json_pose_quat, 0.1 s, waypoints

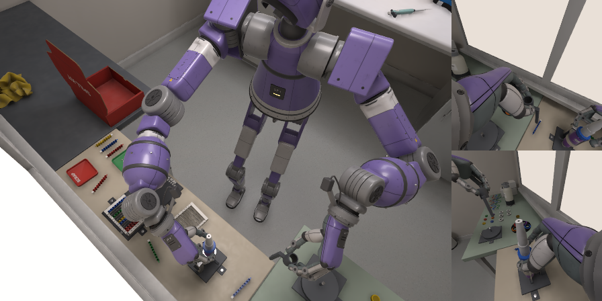R 581 24 966, -45 44 -78, 71 71 0, 25, tips 16 19 124, 16 75 125, 6 43 68, -10 42 60. L 541 225 1078, 36 -55 -75, -84 -54 0, 20, tips 16 -29 124, 21 -65 125, 4 -64 125, -12 -60 122. Base. Camera 751 128 1737, -51 -22 -83, -45 89 4
{"right": {"position": [0.581, 0.024, 0.966], "rotation": [0.307, -0.361, -0.871, -0.125], "gripper": 0.025, "thumb": [0.016, 0.019, 0.124], "index": [0.016, 0.075, 0.125], "middle": [0.006, 0.043, 0.068], "ring": [-0.010, 0.042, 0.060]}, "left": {"position": [0.541, 0.225, 1.078], "rotation": [0.167, 0.821, -0.450, 0.309], "gripper": 0.020, "thumb": [0.016, -0.029, 0.124], "index": [0.021, -0.065, 0.125], "middle": [0.004, -0.064, 0.125], "ring": [-0.012, -0.060, 0.122]}, "base": [0.000, 0.000, 0.000]}

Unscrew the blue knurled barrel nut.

{"right": {"position": [0.580, 0.022, 0.965], "rotation": [0.280, -0.509, -0.794, -0.178], "thumb": [0.015, 0.019, 0.124], "middle": [0.006, 0.043, 0.074], "ring": [-0.010, 0.041, 0.065]}, "left": {"position": [0.541, 0.224, 1.078], "rotation": [0.172, 0.819, -0.452, 0.310], "gripper": 0.005, "thumb": [0.016, -0.040, 0.122], "index": [0.020, -0.057, 0.123], "middle": [0.005, -0.062, 0.125]}}
